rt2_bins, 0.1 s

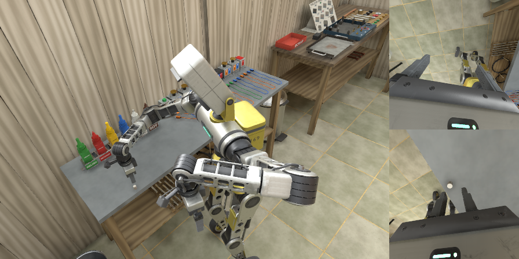R 473 -168 74, 0 -1 -100, 14 -99 1, 36. L 302 318 360, 0 0 -100, 0 -100 0, 110. Base. Camera 404 767 1095, -23 -72 -65, -92 37 -9

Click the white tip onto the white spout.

0 128 130 124 128 128 128 172 128 128 128 128 128 128 0 128 128 128
